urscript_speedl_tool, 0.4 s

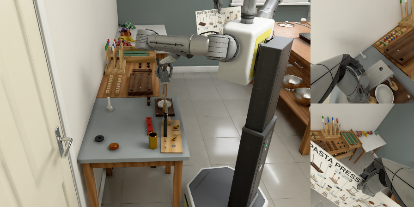R 479 446 2109, 10 97 -21, -44 23 87, 0, tips 17 44 133, 26 56 136, 6 56 135, -11 46 60. L 58 752 1632, 0 100 -1, 100 0 4, 53, tips 13 -16 134, 26 -85 135, 7 -85 135, -11 -47 60. Base. Camera 1007, 0 51 86, 100 0 0

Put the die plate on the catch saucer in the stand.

speedl(in_tool([0.000, 0.000, 0.000, 0.00, 0.00, 0.00]), a=5) # right
rq_move(255) # right
set_thumb([0.000, 0.000, 0.000]) # right
set_index([0.000, 0.000, 0.000]) # right
set_middle([0.000, 0.000, 0.000]) # right
set_ring([0.000, 0.000, 0.000]) # right
speedl(in_tool([0.000, 0.001, 0.046, 0.00, 0.00, 0.00]), a=5) # left
rq_move(161) # left
set_thumb([-0.003, 0.000, 0.000]) # left
set_index([0.000, 0.000, 0.000]) # left
set_middle([0.000, 0.000, 0.000]) # left
set_ring([0.000, 0.000, 0.000]) # left
set_base([0.000, 0.000, 0.000])
